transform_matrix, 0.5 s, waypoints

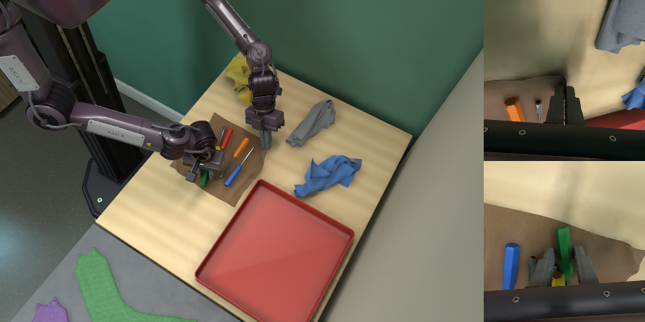R 419 -62 822, 0 0 -100, -94 -34 0, 26. L 519 122 824, 32 -31 -89, 94 -1 34, 2. Base. Camera 799 -510 1957, -24 42 -88, 85 53 2
right matrix: 0.337 -0.941 -0.003 0.419 -0.941 -0.337 0.002 -0.062 -0.003 0.002 -1.000 0.822; gripper: 0.026
left matrix: 0.112 0.940 0.322 0.519 0.950 -0.007 -0.312 0.122 -0.291 0.341 -0.894 0.824; gripper: 0.002
base: 0.000 0.000 0.000

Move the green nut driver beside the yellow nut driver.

right matrix: 0.337 -0.942 -0.003 0.419 -0.942 -0.337 0.002 -0.062 -0.003 0.002 -1.000 0.815; gripper: 0.016
left matrix: 0.112 0.940 0.323 0.519 0.950 -0.006 -0.311 0.122 -0.291 0.342 -0.894 0.824; gripper: 0.000
